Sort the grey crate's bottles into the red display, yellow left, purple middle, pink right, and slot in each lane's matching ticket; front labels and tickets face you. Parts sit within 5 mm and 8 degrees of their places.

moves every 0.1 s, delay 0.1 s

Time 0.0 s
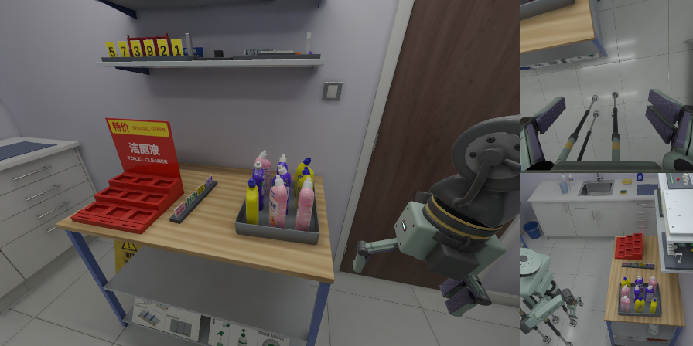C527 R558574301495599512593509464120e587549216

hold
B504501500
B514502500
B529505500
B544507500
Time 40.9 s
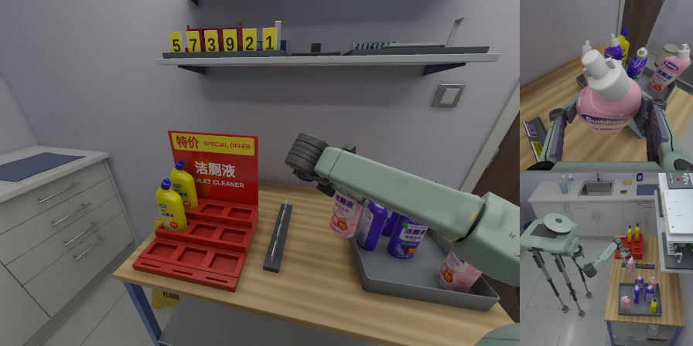C527 R562570368566561543555499417076e584547276

R447488521501484500500
R447488521501482500500
R446489521500481500500
R446490520500482500500
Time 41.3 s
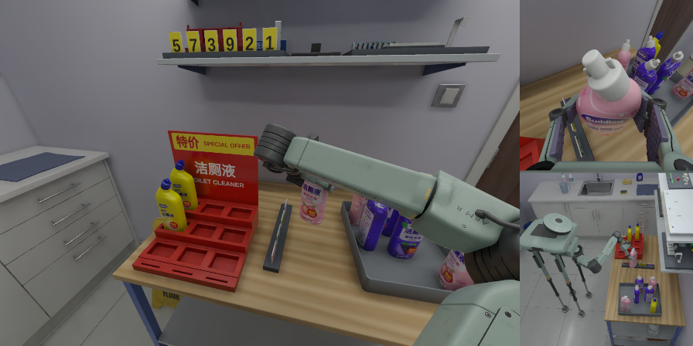C527 R540565377555561558573500431076e578544286

R444491521500482500500
R444491521500482501500
R445493520500483501500
R446495519501484500500
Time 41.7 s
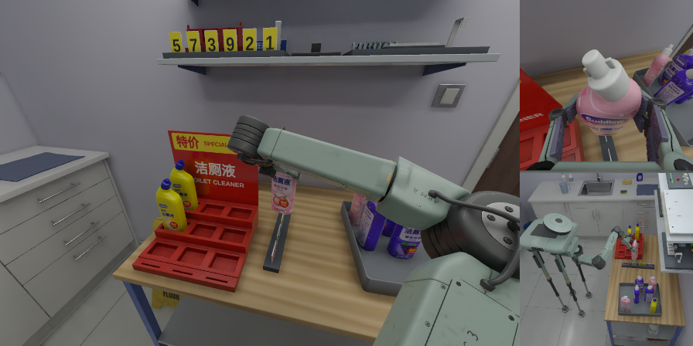C527 R517562386538562569587500452076e570542296

R445499519501485500500e477513531
R445503520501486500500e476522535
R449514518500489500500
R454522515500491500500
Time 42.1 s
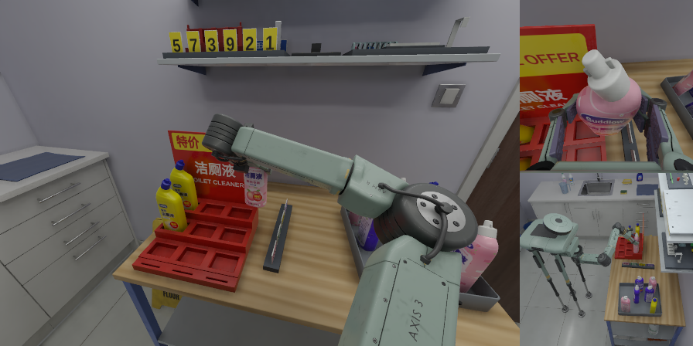C527 R495563394524561575596500470076e561547308

R465526510500494500500
R478525507501496500500
R491515503
hold
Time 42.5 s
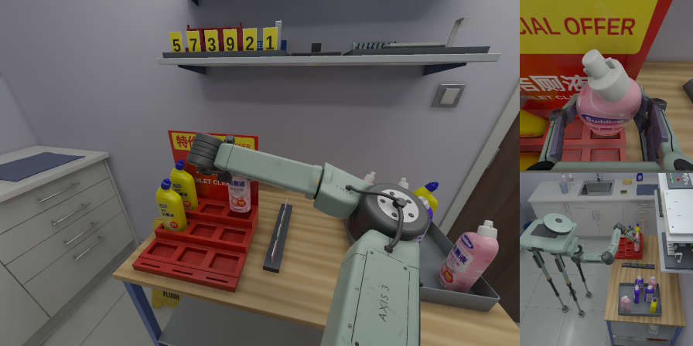C527 R482574398518561578598499478076e553551315

hold
hold
hold
R500499499
R500502499
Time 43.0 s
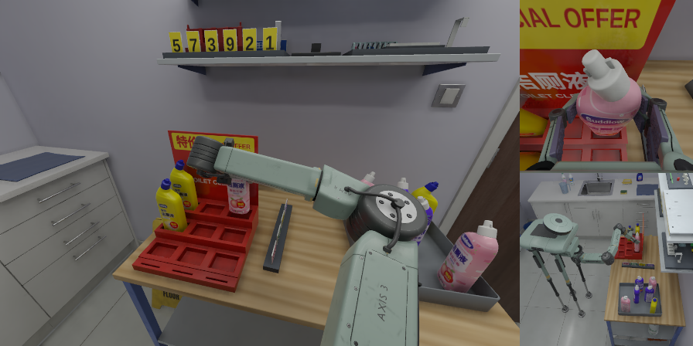C527 R482574398518561577598500478076e553552316

R500507500
R500511500
R500512499499501500500
R500512499
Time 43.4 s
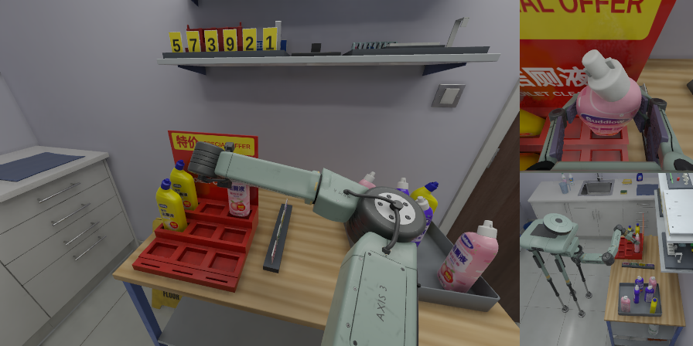C527 R482578398518561577598500478076e553554316

R500512499
R500510499
R500504499
hold
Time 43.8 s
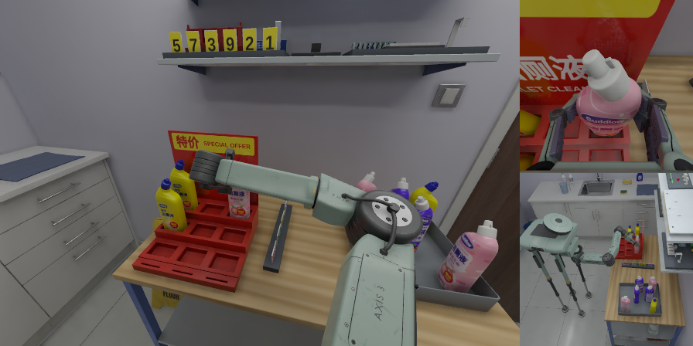C527 R482583398519561577597499477076e553556317

hold
R500499499500500500500
hold
hold
hold
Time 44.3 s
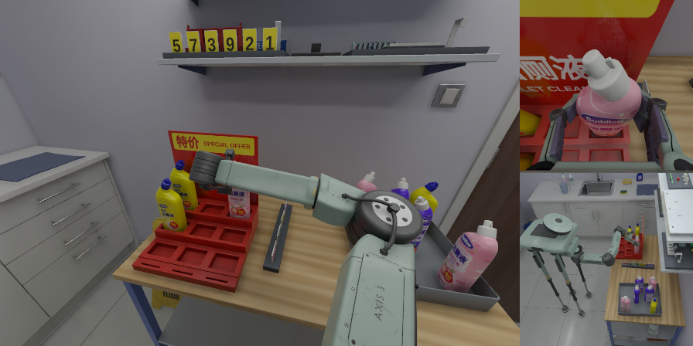C527 R482583398519561577597499477076e554556317

R500500500500500500513
hold
hold
hold
hold
